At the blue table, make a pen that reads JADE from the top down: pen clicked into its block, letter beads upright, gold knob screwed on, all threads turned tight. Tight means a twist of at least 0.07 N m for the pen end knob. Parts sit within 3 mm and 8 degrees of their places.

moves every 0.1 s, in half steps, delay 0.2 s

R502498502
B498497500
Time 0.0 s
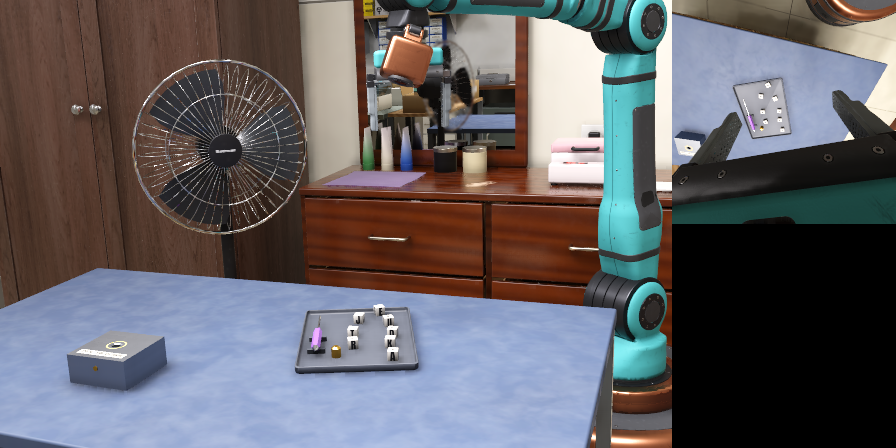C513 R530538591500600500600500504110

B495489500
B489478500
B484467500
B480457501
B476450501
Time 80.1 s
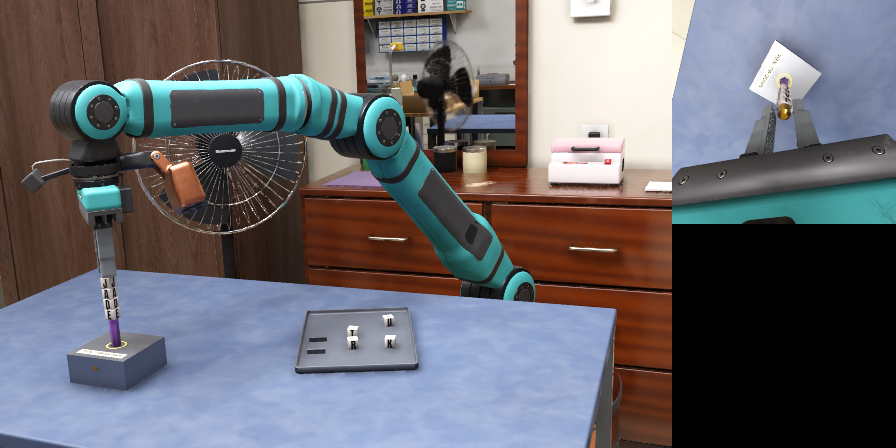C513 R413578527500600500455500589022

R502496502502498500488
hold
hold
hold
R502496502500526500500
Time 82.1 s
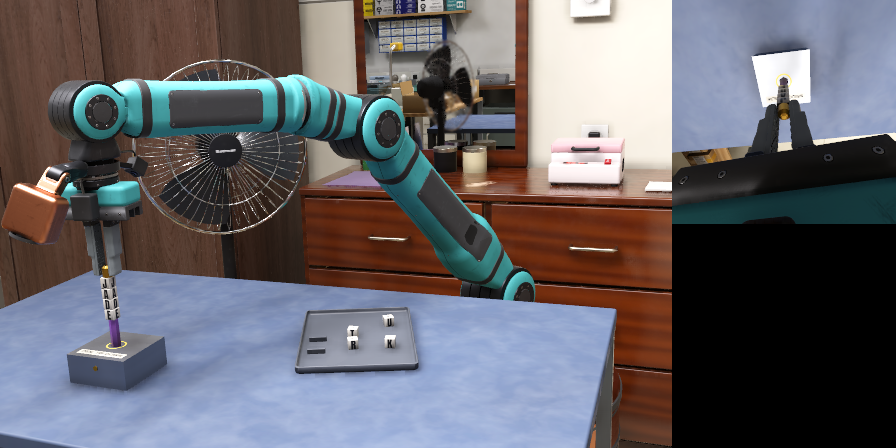C513 R413578527501600500588499453014

R500496502500642502500
R500496502500642502500
R500496502500644502500
R500496502500644502500
R500496502502644500500
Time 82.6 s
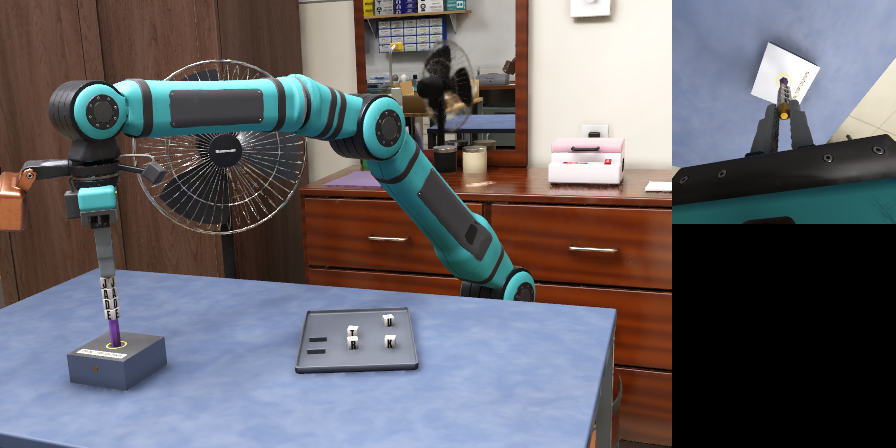C513 R413578527501600500515500401014

R500496502502642500500
R500496502502642500500
R500496502500642500500
R500496502500642500500
R500496502500642500500
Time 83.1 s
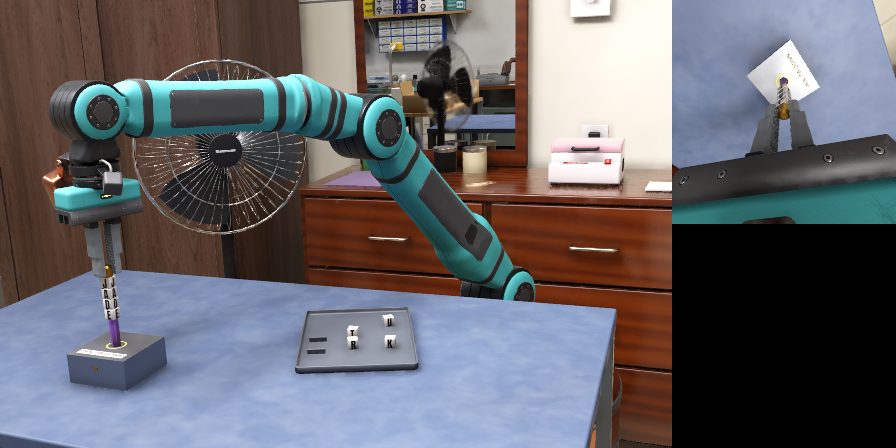C513 R413578527500600500422500438014

R500496502500644500500
R500496502500644500500
R500496504500618500500
R502496504500572500500
R502496504500532500500
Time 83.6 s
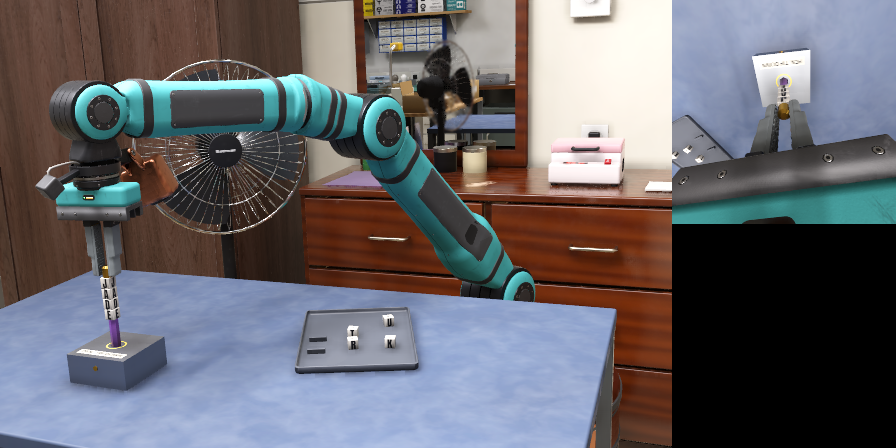C513 R413578527500600500407500536014

hold
hold
hold
R500496502500500500510
R500496502500500500508
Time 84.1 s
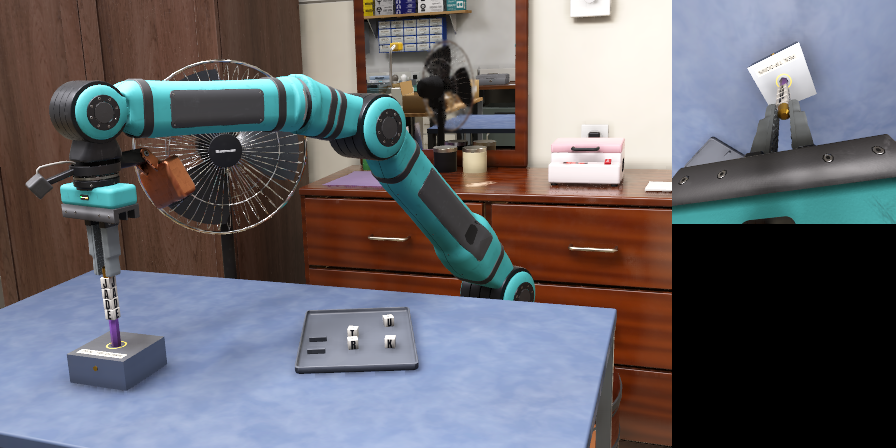C513 R413578527500600500417500556014

hold
hold
R504496502500492500500
R502496502500456500500
R502496502500414500500
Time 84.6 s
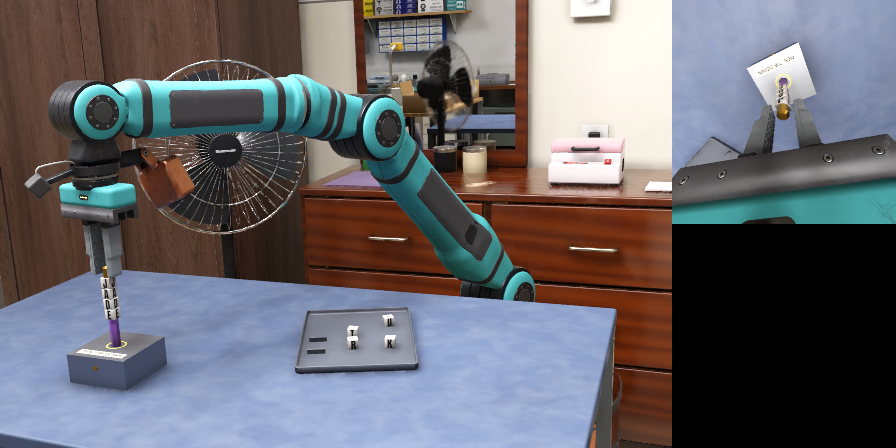C513 R413578527500600500417500556022

R502498502500382500500
R502498502500370500500
R502496502500366500500
R502496502500364500500
R502496502498364500500
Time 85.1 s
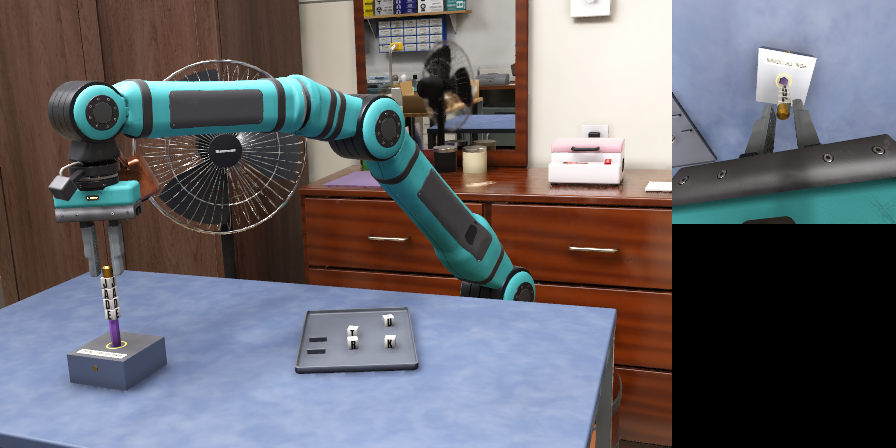C513 R413578527500600500400500491022

R502496502498364500500
R502496504498364502500
R502496504498364502500
R502496502500364502500
R502496502500366500500
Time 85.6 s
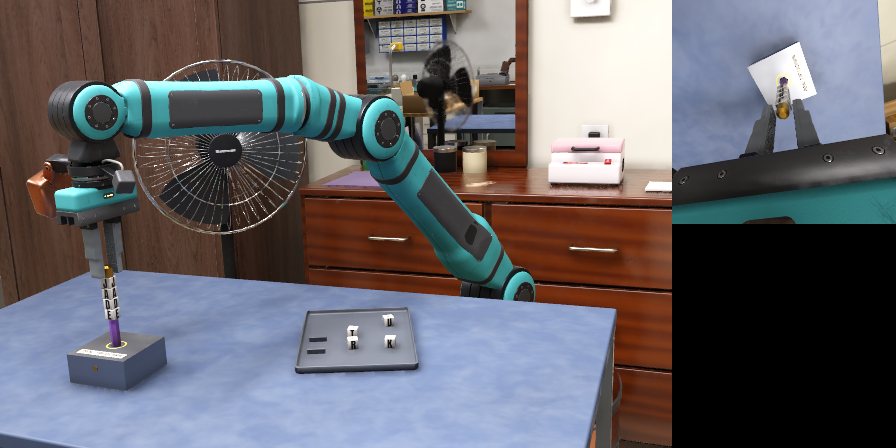C513 R413578527501600500454500411022

R502498502500366500500
R502498502498366500500
R502496502498364500500
R502496502498372500500
R502496502498408500500
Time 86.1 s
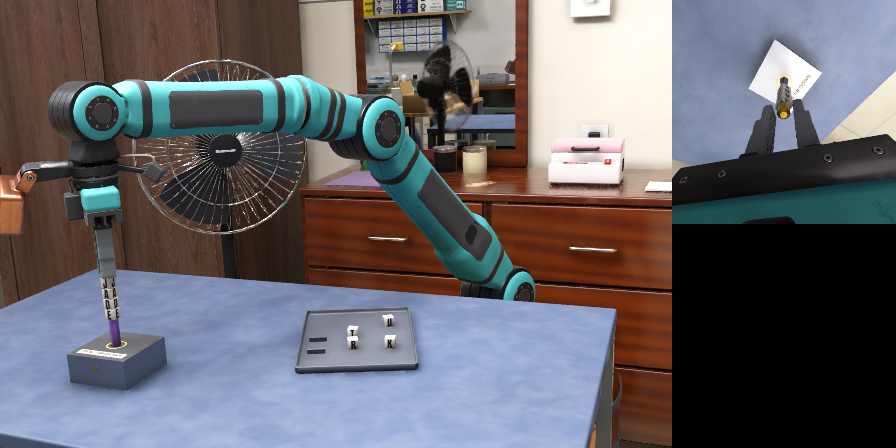C513 R413578527500600500548500412022

R502496502500450500500
hold
R502496502500496500488
hold
hold
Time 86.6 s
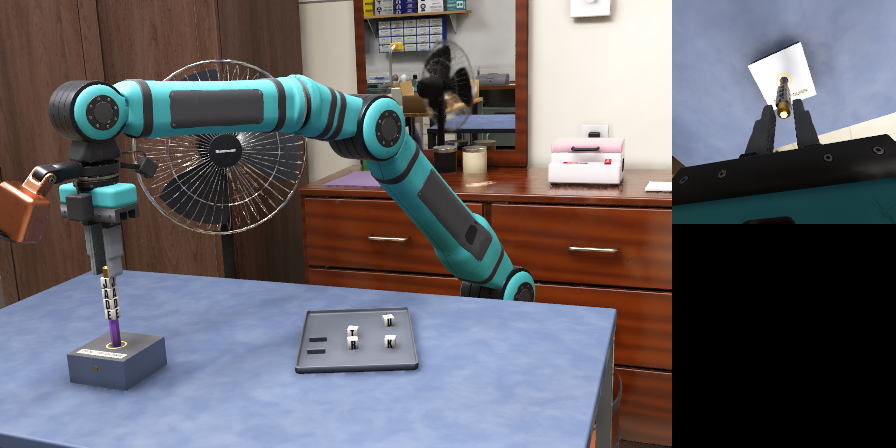C513 R413578527500600500585500447014

hold
R502496504500508500495
R502496504500546500500
R502496502500590500500
R502496502500624500500
R502496502500638500500
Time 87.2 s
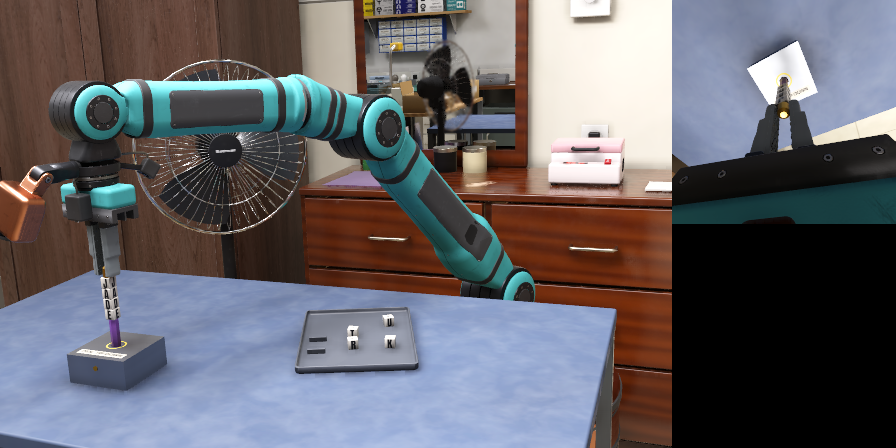C513 R413578527500600500577500436014

R502496502500642500500
R502496502500642500500
R502496502500642500500
R502496502500642500500
R502496502500642500500
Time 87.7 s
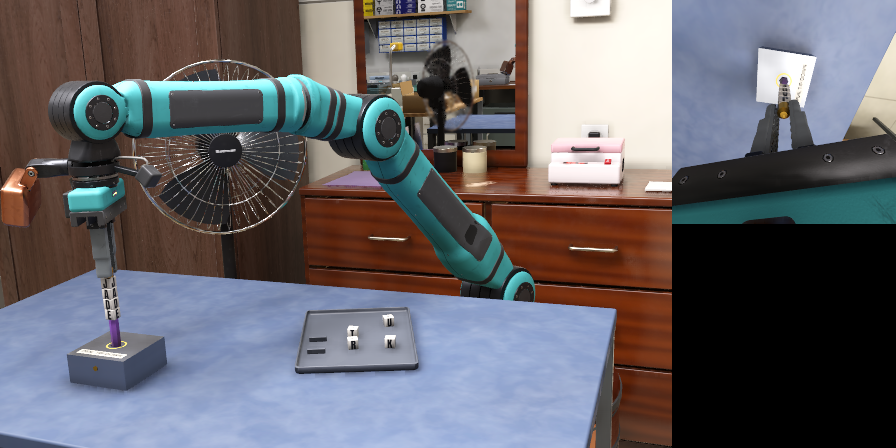C513 R413578527500600500487500401014

R502496502500642500500
R502496502502642500500
R502496500502642500500
R500496500500642500500
R500496502500636500500
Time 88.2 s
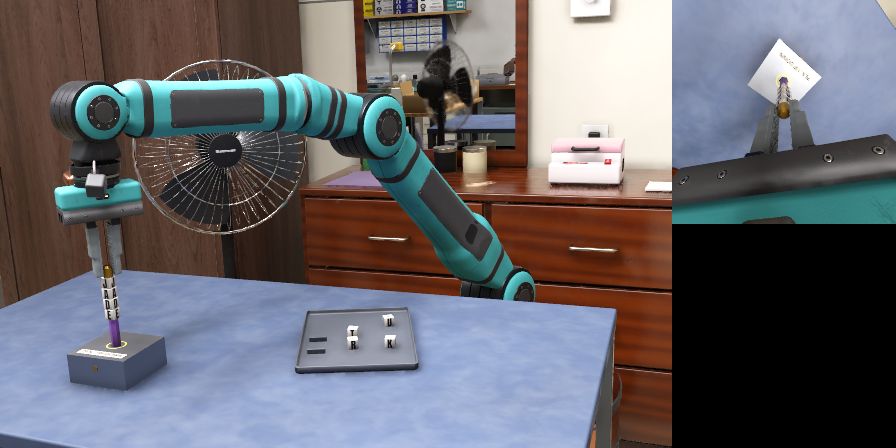C513 R413578527500600500408500460015

R500496502500598500500
hold
hold
hold
hold
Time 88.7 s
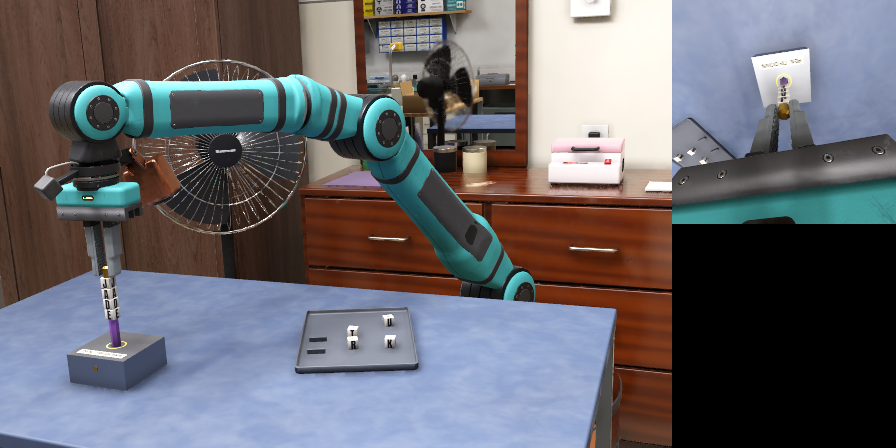C513 R413578527500600500405500531014

hold
R502496502500530500500
R502496502500554500500
R502496502500552500500
hold
hold
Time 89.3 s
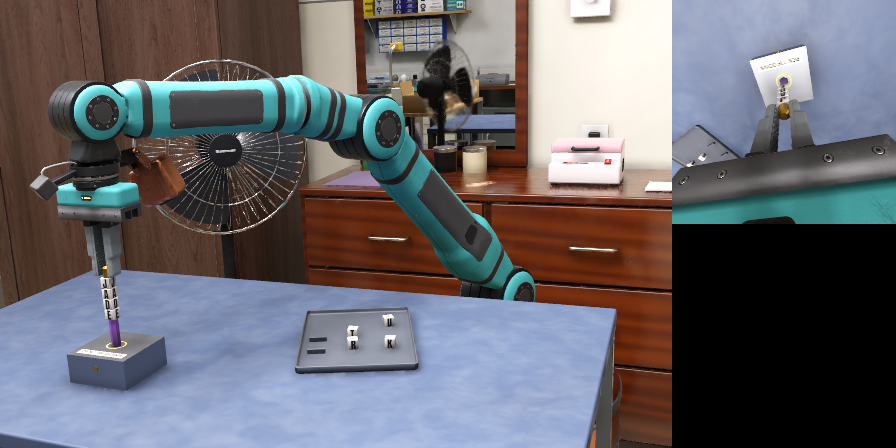C513 R413578527500600500410500544015

hold
hold
R502496504500502500516
hold
hold
hold
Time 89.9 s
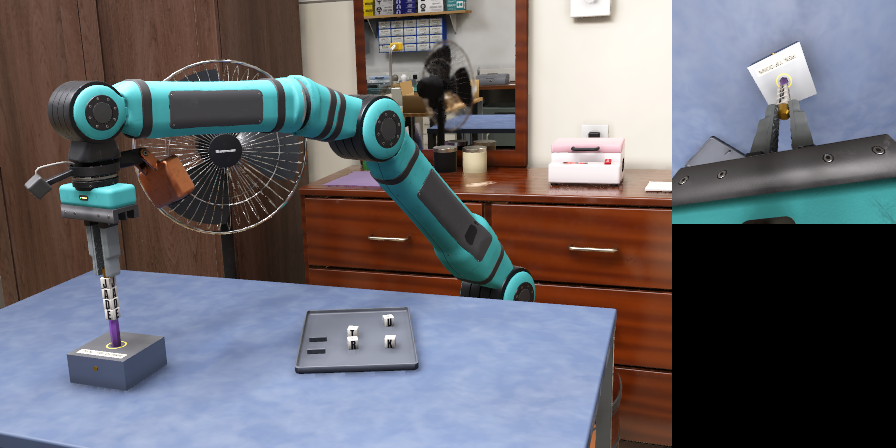C513 R413578527500600500417500556014

hold
hold
R502494502498500502540
R509478507498500502540
R517458517496500502529
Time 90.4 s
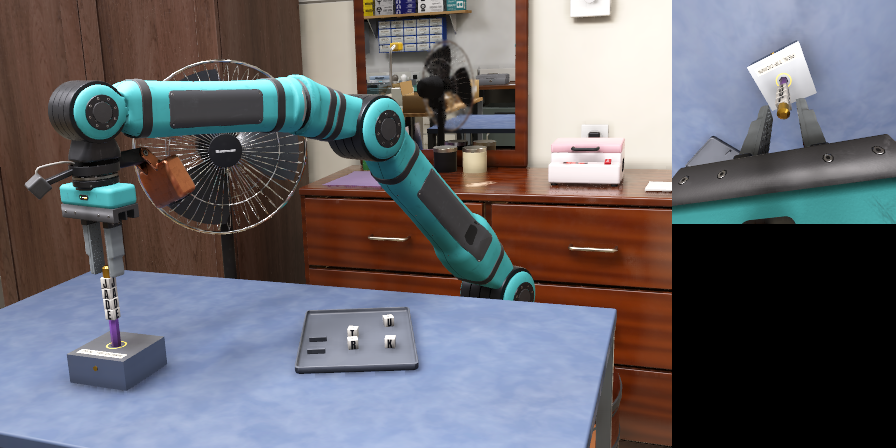C513 R413578527500600500417500556041

R533442531491500511500
R544438542482500520500
R555440551474500526500
R559448555471500531500
R557454555471500533500
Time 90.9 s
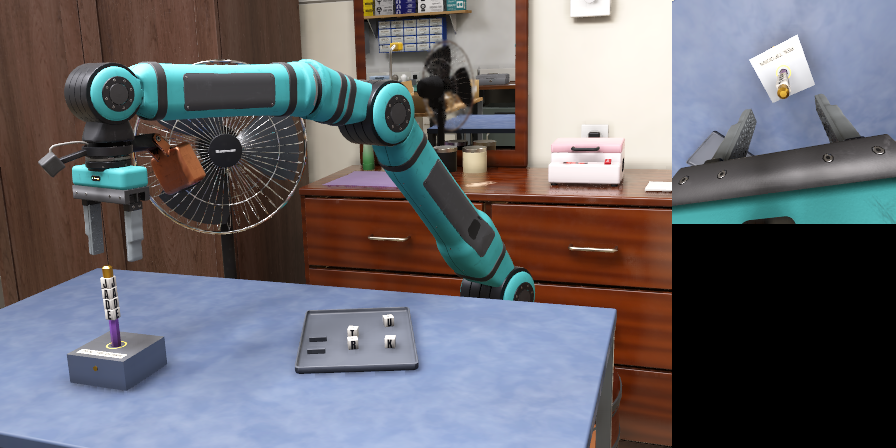C513 R417571530495600496417498556081

R555458553471500531500
R546464544476500526500
R535472535482500520500
R522482520489500511500
hold
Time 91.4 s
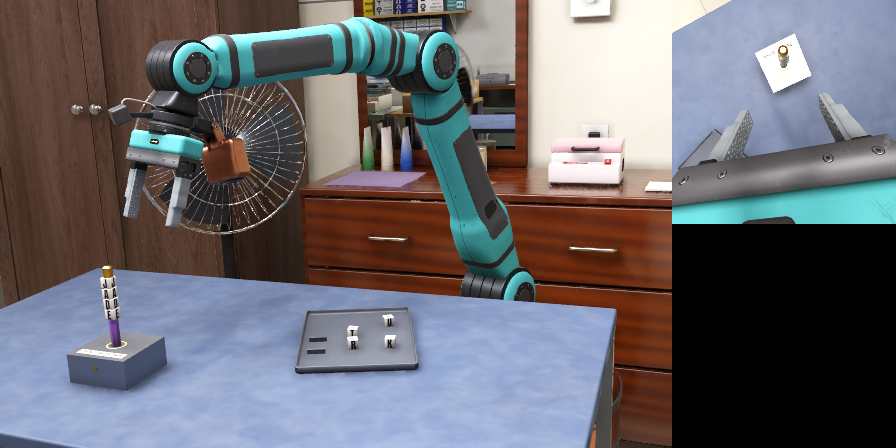C513 R428562541474593476418492557081

R505494506498500502500
hold
hold
R504496502
hold
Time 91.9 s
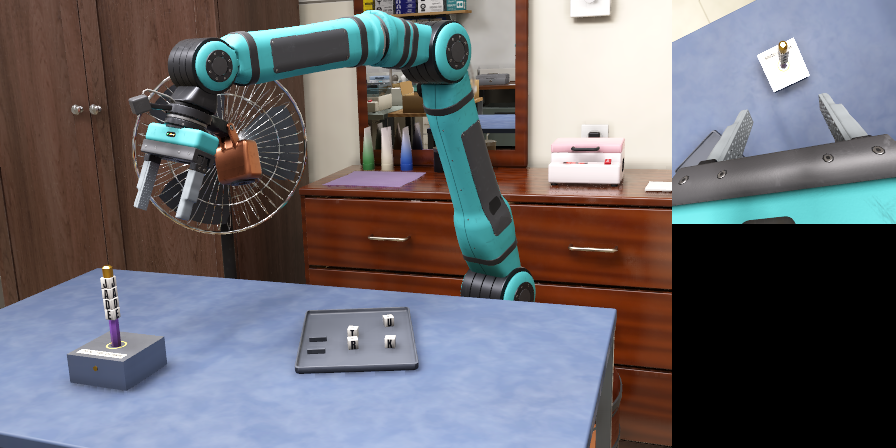C513 R430560543469591471419491558081

hold
hold
hold
hold
hold
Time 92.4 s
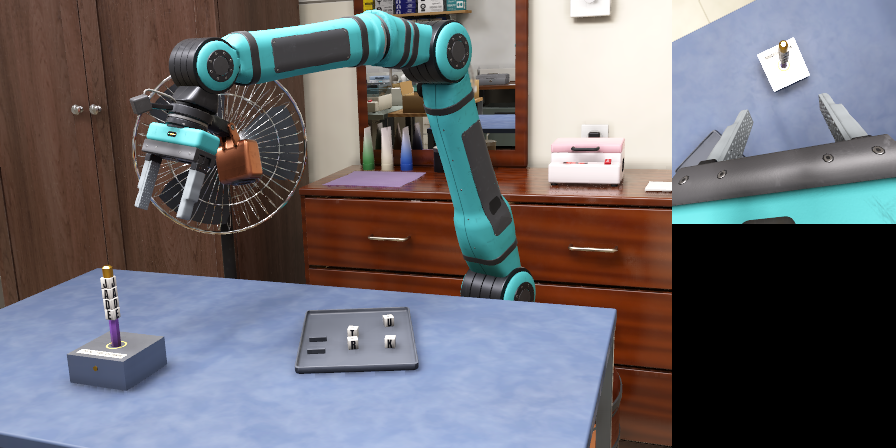C513 R431560543469591471419491558081

hold
hold
hold
hold
hold
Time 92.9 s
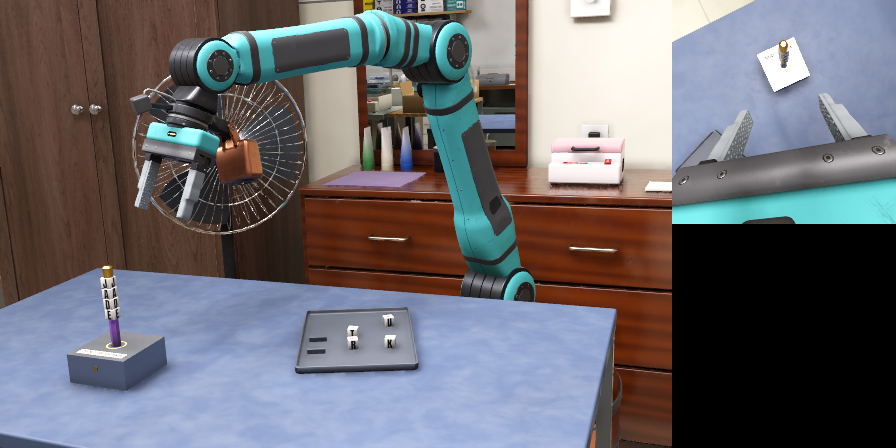C513 R431560543469591471419491558081

done
